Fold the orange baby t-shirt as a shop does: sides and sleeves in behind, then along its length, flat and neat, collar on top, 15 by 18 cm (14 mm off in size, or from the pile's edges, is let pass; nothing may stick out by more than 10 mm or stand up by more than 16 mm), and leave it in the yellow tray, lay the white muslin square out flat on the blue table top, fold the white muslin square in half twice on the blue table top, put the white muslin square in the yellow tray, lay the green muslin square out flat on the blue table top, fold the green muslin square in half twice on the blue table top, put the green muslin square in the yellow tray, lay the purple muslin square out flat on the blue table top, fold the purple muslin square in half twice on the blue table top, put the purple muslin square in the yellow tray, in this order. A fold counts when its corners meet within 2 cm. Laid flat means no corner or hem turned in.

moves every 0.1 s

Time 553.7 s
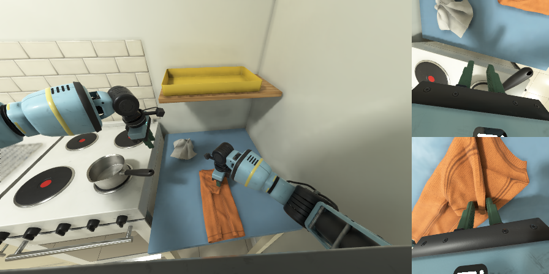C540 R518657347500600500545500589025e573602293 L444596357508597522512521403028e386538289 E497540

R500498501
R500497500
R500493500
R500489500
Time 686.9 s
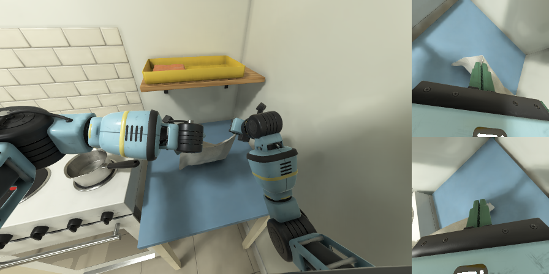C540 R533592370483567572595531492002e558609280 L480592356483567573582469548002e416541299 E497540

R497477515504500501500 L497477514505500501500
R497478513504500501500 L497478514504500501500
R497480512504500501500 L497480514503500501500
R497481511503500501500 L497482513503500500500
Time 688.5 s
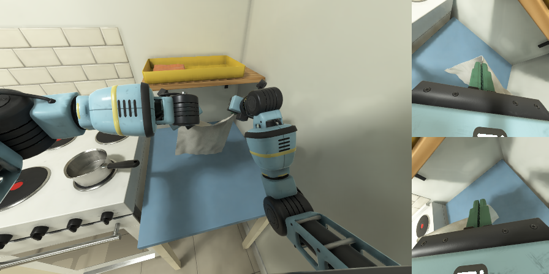C540 R530573381482559579594534496002e556599289 L478573369482559579583466544002e416533298 E497540

hold
hold
hold
hold
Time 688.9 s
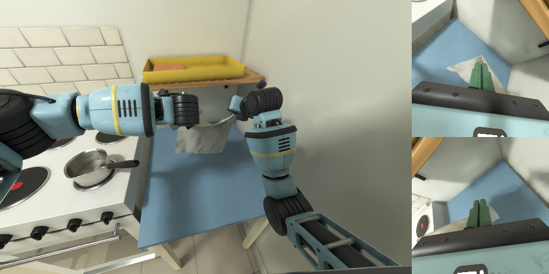C540 R530573381482559579594534496002e556599289 L478573369482559579583466544002e416533298 E497540

hold
hold
hold
hold
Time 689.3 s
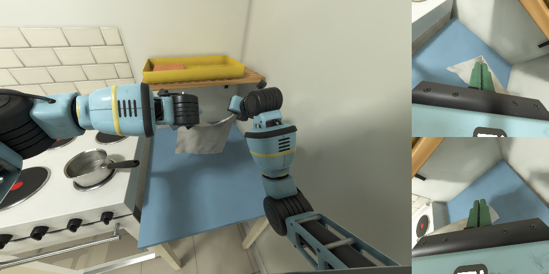C540 R530573381482559579594534496002e556599289 L477573369482559579583466544002e416533298 E497540

hold
hold
hold
hold
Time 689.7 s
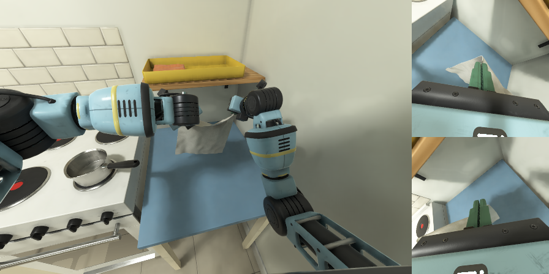C540 R530573381482559579594534496002e556599289 L477573369482559579583466544002e416533298 E497540

hold
hold
hold
hold
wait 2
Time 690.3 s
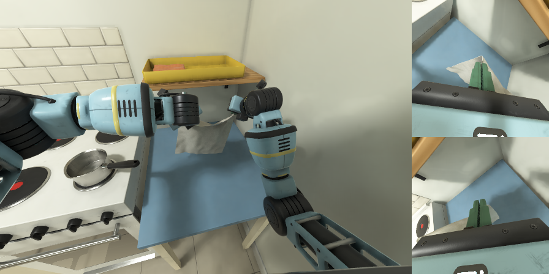C540 R530573381482559579594534496002e556599289 L477573369482559579583466544002e416533298 E497540

R500502500499499500500 L500501500498501501500
R501503500497499498500 L499503500496501501500
R502504500495498497500 L499504500495502501500
R501505500494497496500 L499505499494502501500
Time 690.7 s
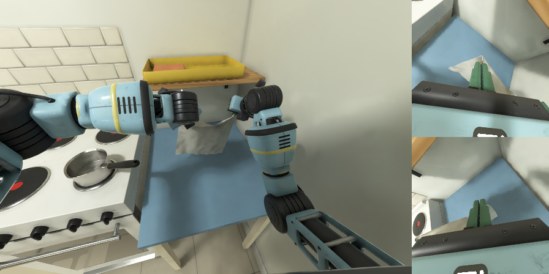C540 R531574381482563575595531497002e556598290 L477574369483563576584470545002e416533298 E497540

R501506500494497496500 L498506499493503501500
R502505500494497496500 L499506499492503501500
R502505499494497495500 L498506499492503501500
R502506499494498496500 L499505499493502501500
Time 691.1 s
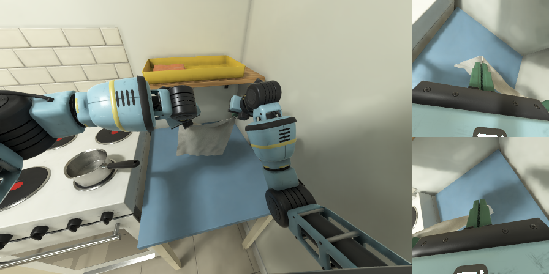C540 R531577381484571569597524498002e557595293 L476577368485571569586476544002e416534298 E497540

R501505500495498497500 L499505499495502501500
R501503500497498497500 L499503499496502501500
R501502500498499498500 L499502499
L500501500499500500500
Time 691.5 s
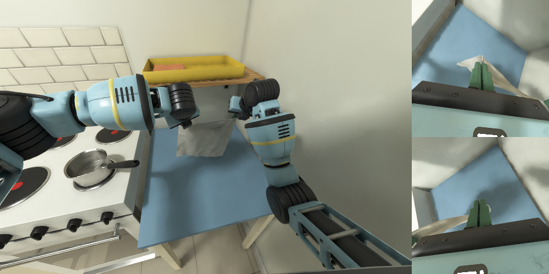C540 R532578381485574565598521499002e557593294 L476578368485574566588479543002e415534298 E497540

hold
L500500500
hold
hold
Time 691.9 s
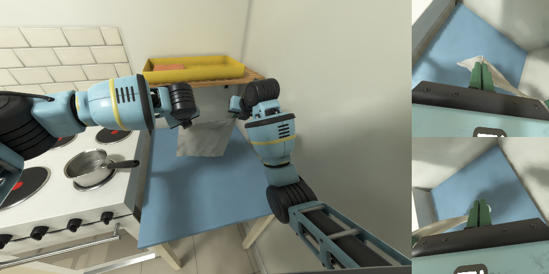C540 R532578381485574565598521499002e557593294 L476578368485574565587479544002e416534298 E497540

hold
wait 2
R499503505 L498503505
R498506509 L497506510e503500501
R497508511 L497508512
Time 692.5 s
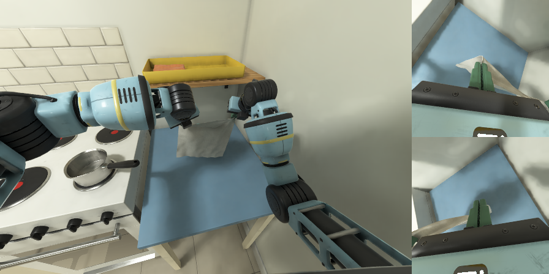C540 R531580383485574565598521499002e557592294 L476580371485574565587479544002e416534298 E497540

R498509510 L498508510
R499512505 L499512505
R500514500499500500500 L500514500499500500500
R501517496498501500500 L501516495498499499500
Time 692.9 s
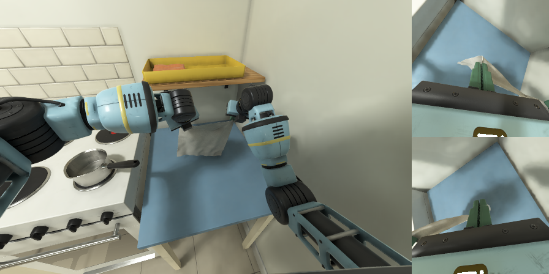C540 R531585385485575564598521498002e557593294 L475585372485575564587479544002e417537299 E497540

R502519493496502500500 L502519492497498498500
R502522490495502500500 L502522490496498498500
R502521488495501501500 L502522489496499498500
R503522487495501500500 L503522487496499498500e498508500
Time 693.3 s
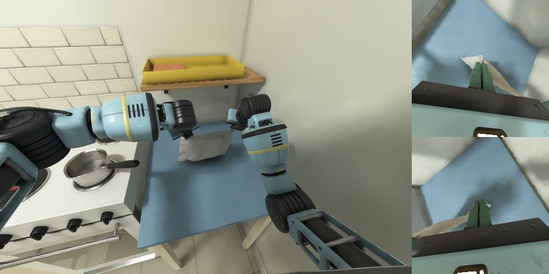C540 R532594381486579560598521495002e557598290 L476594368486579560586479547002e417542299 E497540

R504521486496501500500 L503521485496499498500e499507500
R504522484496501500500 L504521484495499498500e499508500
R504523482495501500500 L504522483495499498500
R504523481495501499500 L504523481496499499500
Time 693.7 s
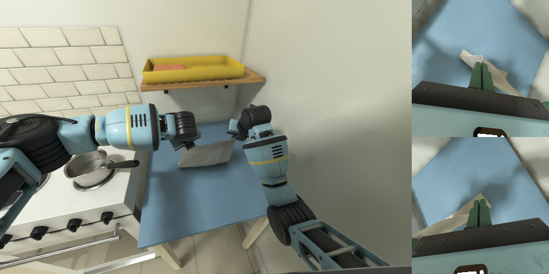C540 R533602375487582555598521492002e558604285 L478602362487583555584480550002e416545299 E497540

R505522480496501499500 L504522479496499499500
R505522478496501500500 L505522478496499499500
R505522478495501500500 L505522477496499498500
R505521477495501499500 L506521477496499498500e499509499
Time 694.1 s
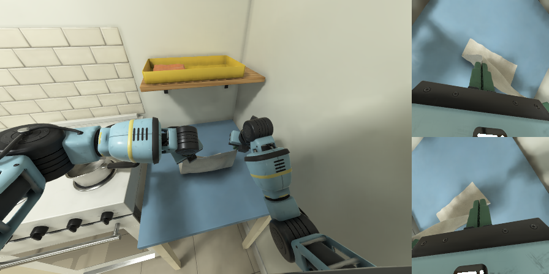C540 R535612366488586550598520490002e560610278 L480612353488586550583481552002e415551299 E497540

R505521476496501499500 L505521476496499499500e500508499
R506520476496501500500 L506520475496499499500e501509499
R507520475496501500500e509514481 L506520475496499499500e500511499
R506519475496501500500 L506519475496499499500e501511499
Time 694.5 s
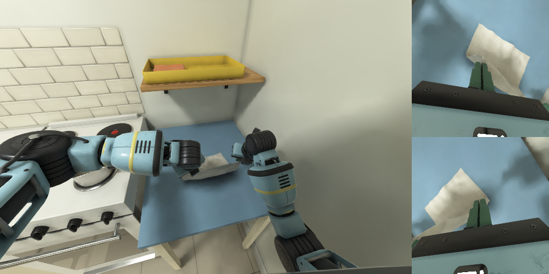C540 R538622354490589545597518487002e562617270 L482622341489589544582483555002e416555299 E497540

R506519474496501500500 L506518473496499499500e501512499
R506517474497501499500 L506516474497499498500e501511499
R506517473497501499500 L506517474497499499500e502511499
R506515474497501500500 L506515474498499499500e503511499
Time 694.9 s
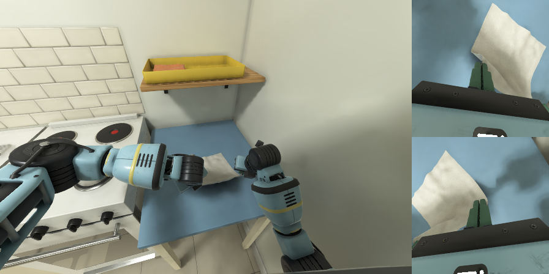C540 R540628344491591541597517485002e565622261 L485628331490591541581483556002e416560298 E497540

R506514475497501500500 L506513474498499499500e503510499
R506514475497501500500 L506514474498499499500e503511499
R506511475498501500500 L506511475498499499500
R506511476498501500500 L506511475
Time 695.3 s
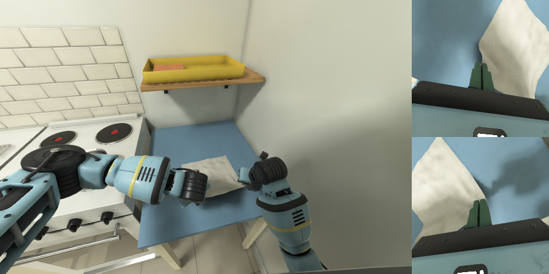C540 R543634332491592538597516483002e567626251 L487634319491592538580484558002e418564298 E497540

R505510477 L506510476498500500500
R505509478 L505509478
R505508478499500500500 L504508479e506507500
R505507478 L505507478e507506500
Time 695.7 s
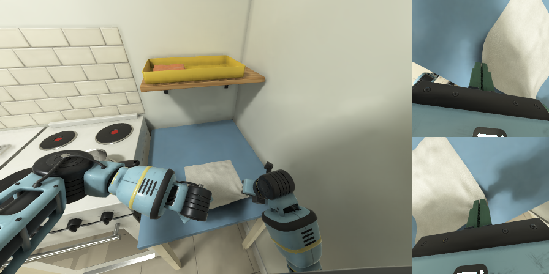C540 R545638323491593537597516482002e570628241 L489638311491593537580484558002e420568297 E497540

R505506478 L506506478e508507500
R505505480 L505505480e507507499
R504506483 L504505483e506507499
R503506489 L503506488e505506499
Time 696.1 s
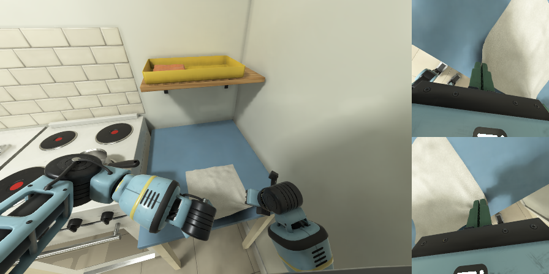C540 R547640315491593537597516482002e572630232 L491640302491593537580484558002e423571297 E497540

R502508492 L501508492
R501510495 L501510495
R500511497 L500510497
R500507499 L500507499
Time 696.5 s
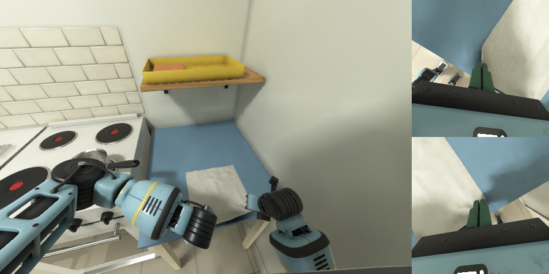C540 R547645312491593536597516482002e573630227 L492645300491593537580485558002e424574296 E497540

R500503500
hold
hold
hold
R500502500499503496500 L500501500498497502500
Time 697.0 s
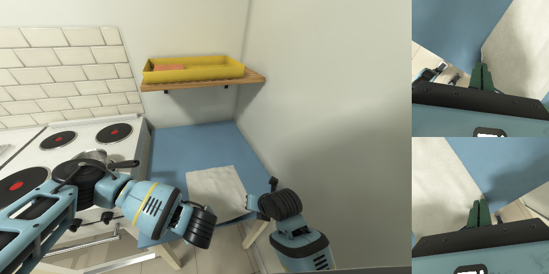C540 R547645312491593537597516482002e573630227 L492645300491593537580485558002e424575296 E497540

R500503500498505493500 L500502501496494505500
R499504500498506492500 L501503500494494507500
R500504501498506492500 L501503500494495506500
R500502500498505493500 L500502500496495505500
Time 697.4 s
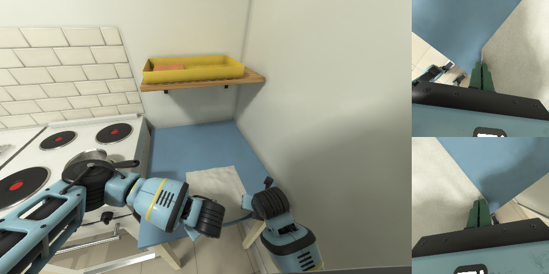C540 R547646313504594534596505474002e570630230 L492646300481594528576495565002e429576296 E497540

R500502500499504495510 L499501500497496504510
R501501500499502497505 L499501499498498502505
R502500500500501499507
R503500499500500500500 L498500498
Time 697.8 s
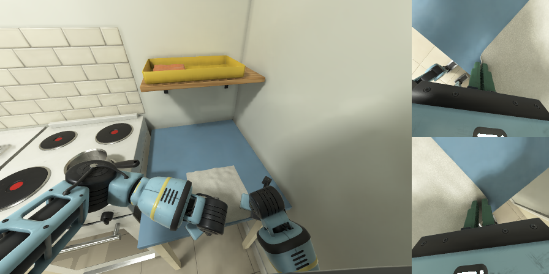C540 R548647312510594533596500470011e569630231 L492646299477594525573500568004e431577296 E497540

R504500498500500500513 L497500497500500500518
R505500498 L496500497
R505500499500500500507 L496500496500500500523
R504500499 L496500497
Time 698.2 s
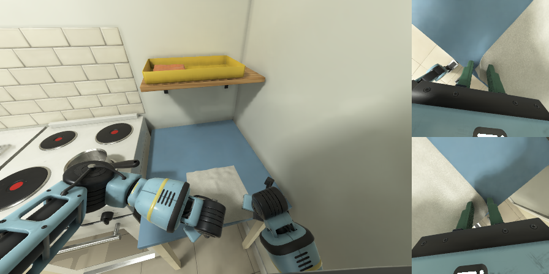C540 R550647312510594533596500470029e570630230 L490646298477594525573500568029e429577296 E497540

R504500499 L497500497
R503500499 L498500498
R501499499 L499499499e501496502
R500496500 L500495500
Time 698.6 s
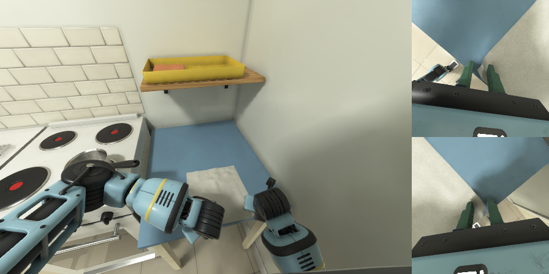C540 R551646311510594533596500471029e571630229 L489646297477594525573500568029e429576296 E497540

R500492500 L500492500
R500489500 L500489501
R500487500 L500488501
R500486501 L500486500
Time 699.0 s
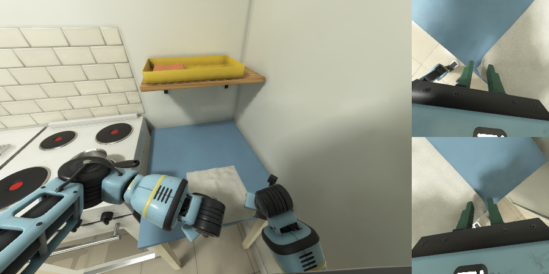C540 R551641311510594533596500471029e571630232 L489641297477594525573500568029e428574297 E497540

R500488501 L500487500
R500493500 L500492500
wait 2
R500500500
R499500500500499500500 L500500500500499500500
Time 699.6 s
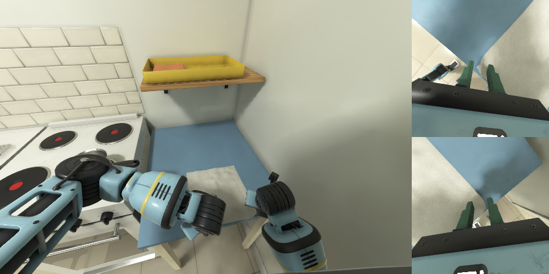C540 R551639311510594533596500471029e570630234 L489638297477594525573500568029e428572297 E497540

R497500499501495500500 L502501502500496500500
R496500498502489500500 L503501503500492500500
R494502498503485500500 L504502504500489501500
R493503497503484500500 L504504504500487501500
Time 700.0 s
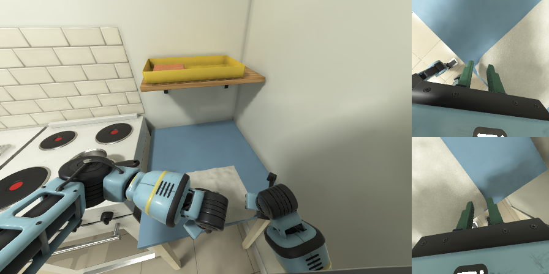C540 R549639311505593536599501484029e573629232 L490639298474594522566500575029e430574297 E497540

R493505497503485500500 L504507504500488500500
R494507498503487500500 L504509503500490500500e507504499
R496509499502491500500 L502511502500494500500
R498511499501495500500 L501511501501497500500
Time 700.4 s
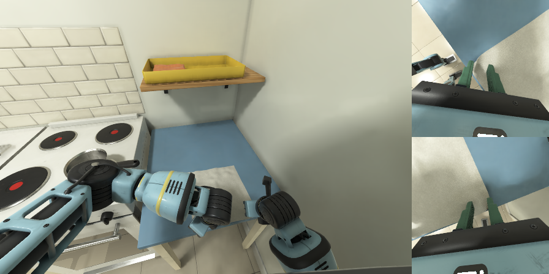C540 R547642310499592540600500503029e579629228 L492642300471594518554501584029e433576297 E497540

R499514499 L501513500
R500515499500499500500 L500513500
R500510500 L500508500
L500503500
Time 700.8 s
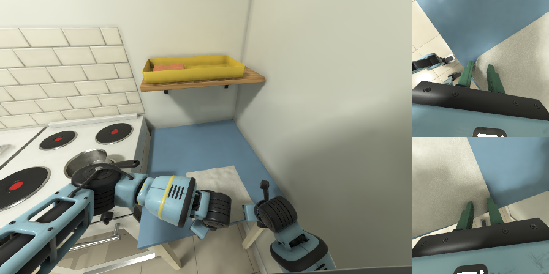C540 R546647310498591540600500505029e580629225 L492647300471594519553500585029e433579296 E497540

hold
hold
hold
R501500500500500500504 L499500499500500500503
R502500500500500500507 L499500499500500500507
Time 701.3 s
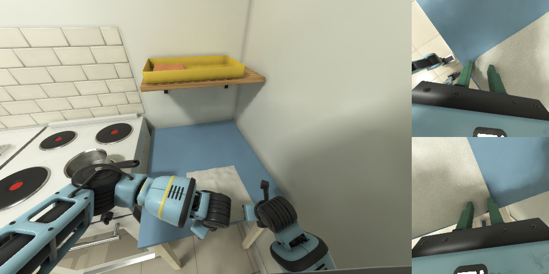C540 R546647310498591540600500505035e580629225 L492647300471594519553500585036e433579295 E497540

L499500499
R502500500500500500503 L499500498500500500503
R502500501 L499500498
R502500501
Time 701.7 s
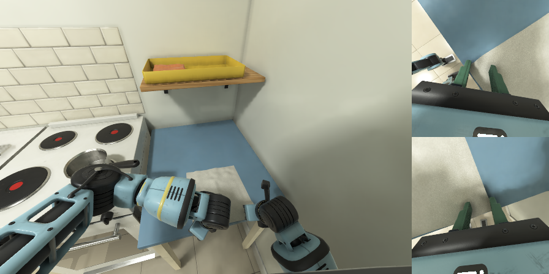C540 R547647310498592540600500505039e580629225 L491647299471594519553500585039e433579295 E497540

L499500499
R501500500
L500500500
hold
L500499500
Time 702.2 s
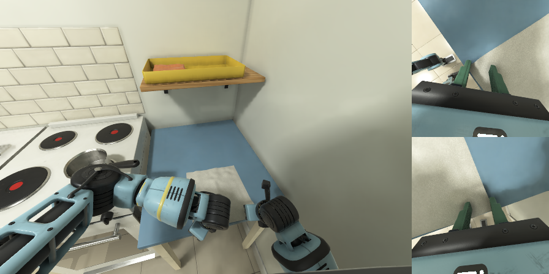C540 R547647310498591540600500505039e581629225 L491647299471594519553500585039e433579295 E497540

R500496500 L500495500
R500490500 L500490500
R500486500 L500486500
R500484500 L500484500
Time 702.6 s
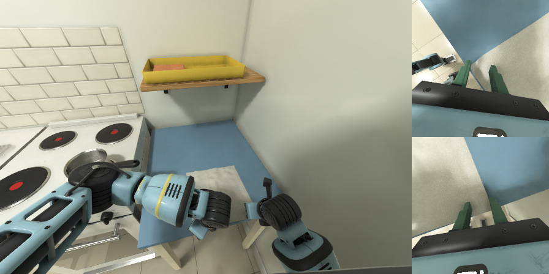C540 R548643310498591540600500505039e580629226 L491643299471594519553500585039e432578296 E497540

R500485500 L500485501
R500488500 L500488501
R500493500 L500494500
L500498500
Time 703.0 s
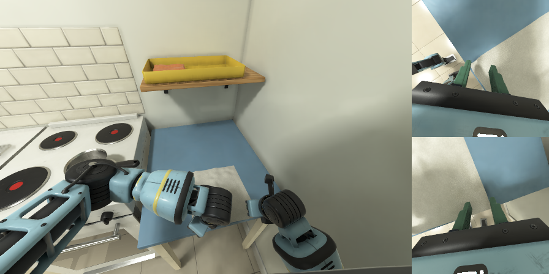C540 R548638310498591540600500505039e580629229 L491638299471594519553500585039e432576297 E497540

hold
hold
R499500500500502501500 L500500500499503501500e501495502
R499500500500504502500 L500500500499507502500
R500500500500505503500 L499500501499510502500
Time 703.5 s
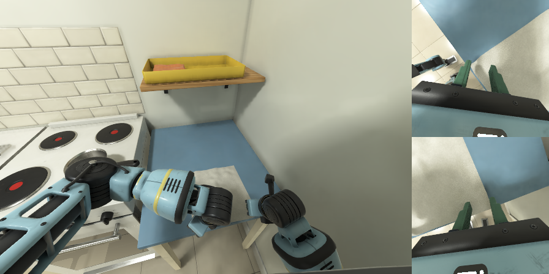C540 R547638310498591540600502502039e579629229 L491638299470594519557501582039e432574297 E497540

R500501500500506504500 L499500500499511503500
R500500500499506504500 L499500500499511503500
R500500500499506504500 L500500500499512503500
R499500500499507504500 L500499501498513503500
